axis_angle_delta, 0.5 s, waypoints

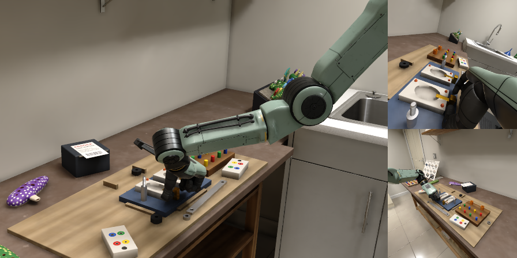R 506 348 841, 28 -2 -96, 19 -98 7, 19, tips 22 28 130, 23 79 130, 8 53 81, -14 49 72. Base. Camera -459 1140 1477, 71 -62 -33, -64 -76 5

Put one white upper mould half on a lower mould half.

position: 0.0 0.1 1.0; rotation: 0.09 -0.09 -0.99 0.1; gripper: 1.8; thumb: 0.0 0.2 -0.1; index: -0.1 0.3 0.0; middle: 0.0 -0.1 0.7; ring: 0.0 -0.1 0.7
base: -0.1 0.0 0.0
